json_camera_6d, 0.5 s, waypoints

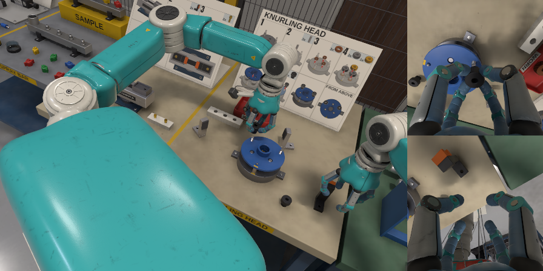R 318 141 685, -13 69 71, -27 67 -69, 46, tips 0 -30 123, 30 0 123, 0 30 123, -30 0 123. L 148 -28 833, -13 68 72, -71 -57 42, 21, tips 0 17 123, 18 0 123, 0 -18 123, -17 0 123. Base. Camera 681, 13 -69 -72
{"right": {"position": [0.318, 0.141, 0.685], "rotation": [0.953, 0.284, -0.104, -0.274, 0.665, -0.694], "gripper": 0.046, "thumb": [0.000, -0.030, 0.123], "index": [0.030, 0.000, 0.123], "middle": [0.000, 0.030, 0.123], "ring": [-0.030, 0.000, 0.123]}, "left": {"position": [0.148, -0.028, 0.833], "rotation": [-0.694, 0.454, -0.559, -0.708, -0.571, 0.416], "gripper": 0.021, "thumb": [0.000, 0.017, 0.123], "index": [0.018, 0.000, 0.123], "middle": [0.000, -0.018, 0.123], "ring": [-0.017, 0.000, 0.123]}, "base": [0.000, 0.000, 0.000]}

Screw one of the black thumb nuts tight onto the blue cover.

{"right": {"position": [0.318, 0.140, 0.685], "rotation": [0.953, 0.284, -0.104, -0.274, 0.665, -0.695], "gripper": 0.046, "thumb": [0.000, -0.030, 0.123], "index": [0.029, 0.000, 0.123], "middle": [0.000, 0.030, 0.123], "ring": [-0.030, 0.000, 0.123]}, "left": {"position": [0.150, -0.017, 0.840], "rotation": [-0.694, 0.456, -0.557, -0.709, -0.568, 0.419], "gripper": 0.007, "thumb": [0.000, 0.004, 0.117], "index": [-0.001, 0.000, 0.113], "middle": [0.000, 0.000, 0.114], "ring": [0.001, 0.000, 0.114]}, "base": [0.000, 0.000, 0.000]}
